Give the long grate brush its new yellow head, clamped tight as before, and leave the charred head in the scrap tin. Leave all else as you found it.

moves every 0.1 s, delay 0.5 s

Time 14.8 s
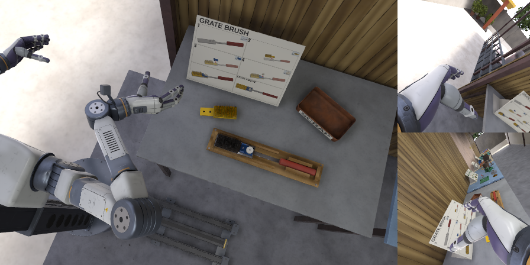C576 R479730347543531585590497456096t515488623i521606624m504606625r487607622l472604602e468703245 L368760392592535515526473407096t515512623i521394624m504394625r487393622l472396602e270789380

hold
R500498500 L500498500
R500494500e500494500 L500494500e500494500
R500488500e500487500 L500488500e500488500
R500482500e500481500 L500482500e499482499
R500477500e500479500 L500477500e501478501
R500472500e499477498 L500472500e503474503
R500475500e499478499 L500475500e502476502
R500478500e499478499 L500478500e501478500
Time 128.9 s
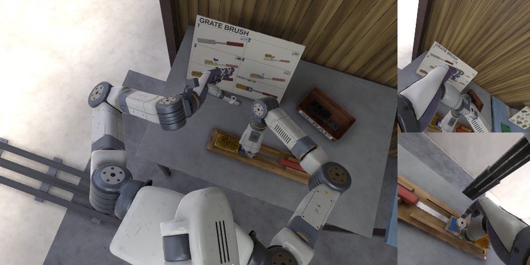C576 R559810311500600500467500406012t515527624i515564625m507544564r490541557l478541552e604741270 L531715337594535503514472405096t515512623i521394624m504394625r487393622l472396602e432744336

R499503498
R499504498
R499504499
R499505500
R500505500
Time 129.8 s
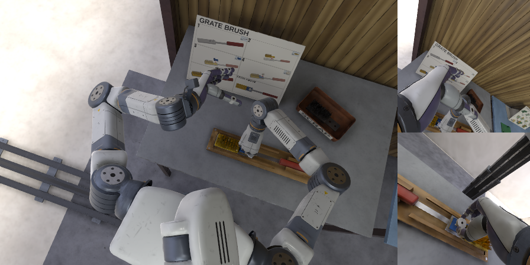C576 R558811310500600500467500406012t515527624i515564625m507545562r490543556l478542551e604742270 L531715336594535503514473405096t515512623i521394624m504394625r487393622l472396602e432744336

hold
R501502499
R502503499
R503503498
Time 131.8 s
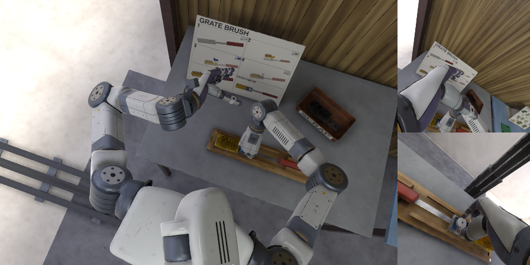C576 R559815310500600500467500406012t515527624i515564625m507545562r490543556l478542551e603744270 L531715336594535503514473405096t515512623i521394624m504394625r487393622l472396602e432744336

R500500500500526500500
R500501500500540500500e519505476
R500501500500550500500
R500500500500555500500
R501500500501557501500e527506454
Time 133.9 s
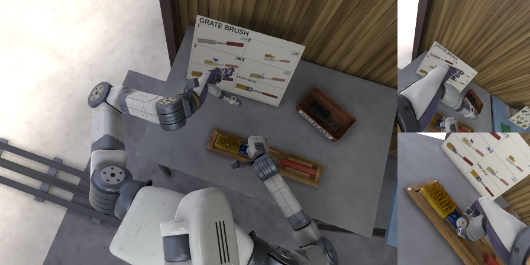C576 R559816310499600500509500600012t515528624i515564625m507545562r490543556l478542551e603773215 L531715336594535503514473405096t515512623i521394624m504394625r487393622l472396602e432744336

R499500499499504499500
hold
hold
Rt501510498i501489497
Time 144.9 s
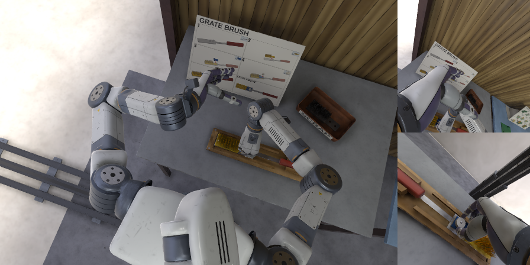C576 R559815311500600500478500402015t515526625i515567626m506544574r490540566l479539560e600747269 L531715336594535503514473405096t515512623i521394624m504394625r487393622l472396602e432744336

R501500500501559500500t504513497i501487496m500500497r500500497l500500498
R501500500501559500500m500500497r500500497l500500498
R501500499501559501500m500500497l500500498
R500500499501559501500m500500497r500501497l500501498e511508451
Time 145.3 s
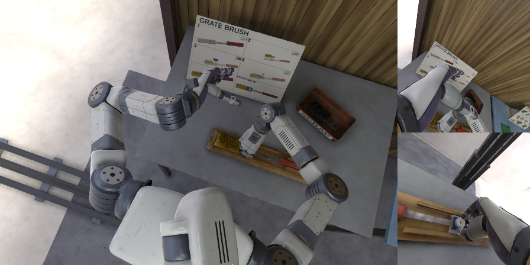C576 R559815311500600500433500426012t514527624i516565625m506544572r490540563l479539557e606750261 L531715337594535503514472405096t515512623i521394624m504394625r487393622l472396602e432744336

R499500499501557501500e496523451
R499500499501554501500m500500497l500501498e482533454
R500500499501554500500r499501499
R499500499501554499500
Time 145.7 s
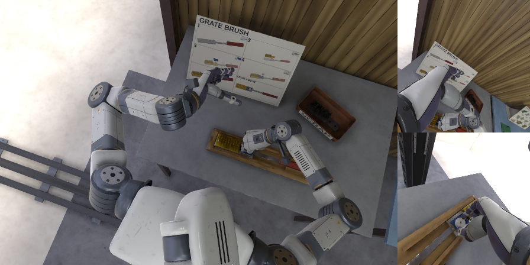C576 R559815311501600500400501499012t514528624i515564625m506544568r490540560l479540554e616753242 L531715336594535503514473405096t515512623i521394624m504394625r487393622l472396602e432744336

R499500500501555499500e458539478
R499500500501557500500t505513496m500501499r500502499l500501500
R499500500500559500500
R499500500500560499500
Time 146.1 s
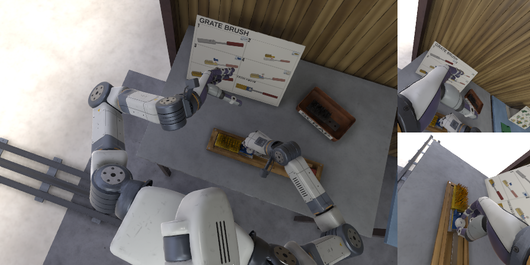C576 R559815311500600499429500570012t514528624i515564625m506544565r490541557l479541552e615761223 L531715336594535503514473405096t515512623i521394624m504394625r487393622l472396602e432744336

R499499501500553499500e438527514
R498499501500543499500
R499500500500527499500
R499501499499513499500t502507499i501493499m500500501
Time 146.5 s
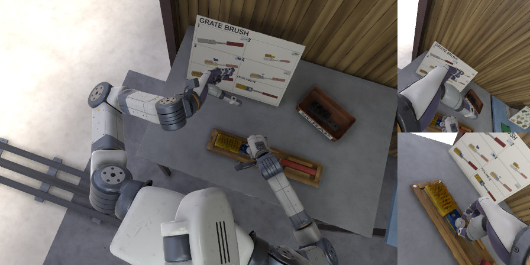C576 R559815311499600500498500600012t514528624i515564625m506544563r490542556l478541551e600775214 L531715336594535503514473405096t515512623i521394624m504394625r487393622l472396602e432744336

R500503499t499503500m500500502r500499501
Ri501494498l501499501
Rt499505499i501494498
Rm500500501r500500501
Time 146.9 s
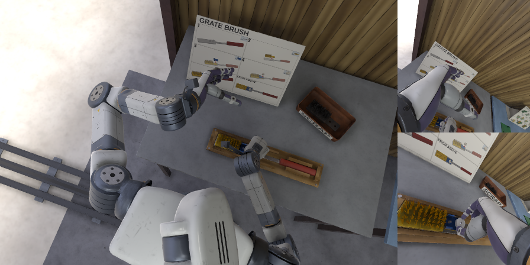C576 R559814311499600501565500576010t516529623i515563625m506545562r490543556l478542551e576787217 L531715336594535503514473405096t515512623i521394624m504394625r487393622l472396602e432744336

Rt499500500i500498499m500499503r500499502l500500502
Rt498493501i499507501m500500504r500498506l501499505
Rt498489501i499512501m500499508r500499504l500499504
R500503499499497499500t498487502i499513502m500500504
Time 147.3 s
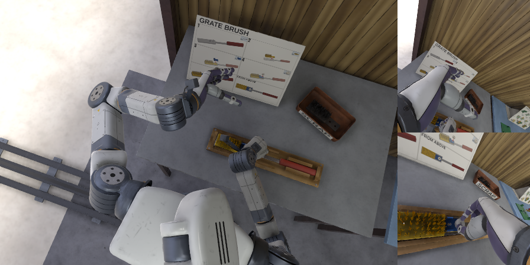C576 R559814311500600501573500568004t517533623i516559624m506545564r490542557l479541552e572788219 L531715336594535503514473405096t515512623i521394624m504394625r487393622l472396602e432744336

R500500499499486499500t498486502m500500502r500500502l500500502
R499497499500472500500t498488502i500502500m500500502
R500494500500457500500t500498500m500500502r500500502l500500502e552482487
R500495499500447500500t500502500m500500502r500500502e564472489
R501497500500442500500m500500502r500500502
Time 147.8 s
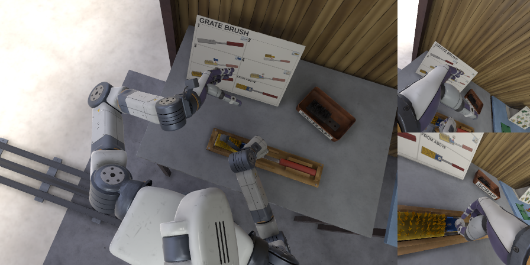C576 R559814311500600501573500568010t517531623i515568625m506544570r490541562l479540556e572788219 L531715336594535503514473405096t515512623i521394624m504394625r487393622l472396602e432744336

R500499500500441501500l501499501
R500499500500443501500
R501499500500444501500
R501499501500444501500
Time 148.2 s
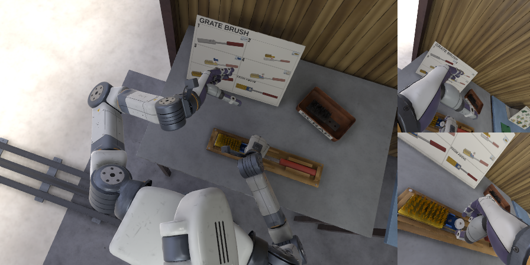C576 R559813311501600500537500593024t515519625i515572626m506544572r490541564l478540558e583785216 L531715336594535503514473405096t515512623i521394624m504394625r487393622l472396602e432744336

R500500501500446502500e528460539
R500499501500445501500
R502499501500445501500
R499500500499443501500
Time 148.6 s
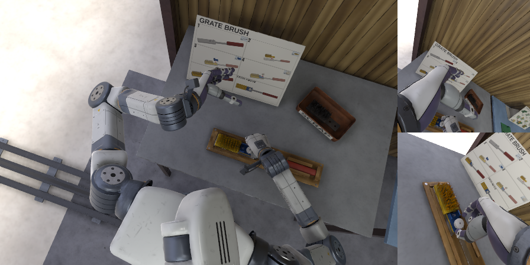C576 R559812310501600500458501591022t515521625i515572625m506544574r490540566l479539559e607769217 L531715336594535503514473405096t515512623i521394624m504394625r487393622l472396602e432744336

R499500500499441501500
R499499501499440500500e480491553
R500499501499440500500
R500499501500440500500
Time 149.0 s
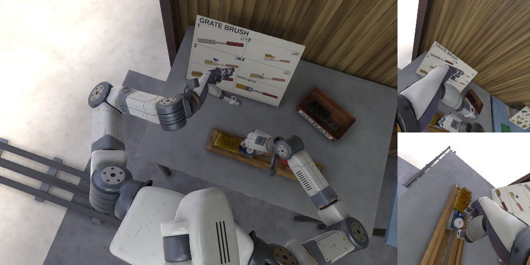C576 R559812311501600500407501537022t515521625i515572625m506544574r490540566l479539559e618755230 L531715336594535503514473405096t515512623i521394624m504394625r487393622l472396602e432744336

R499500500499442500500
R499501500499448499500e477488536
R500504500499459499500
R501505501500474499500e490488518
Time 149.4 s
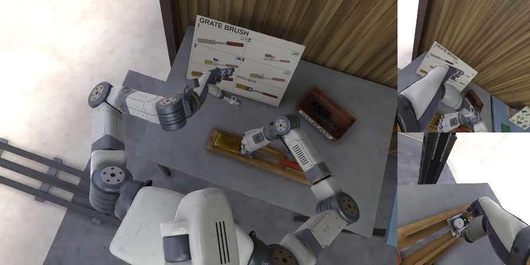C576 R559812311500600501409500458022t515521625i515572625m506544574r490540566l479539559e613752249 L531715336594535503514473405096t515512623i521394624m504394625r487393622l472396602e432744336

R500506500500488499500e495490511
R501504500500497499500e499493505
hold
hold
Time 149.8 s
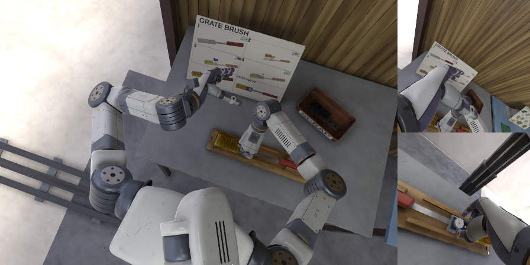C576 R559813311499600500463500407022t515521625i515572625m506544574r490540566l479539559e603748266 L531715336594535503514473405096t515512623i521394624m504394625r487393622l472396602e432744336

Rt500503500i500497500
Rt500506500i500495500
Rt500506500i500495500
R500500500500502500500t500506500i500495500
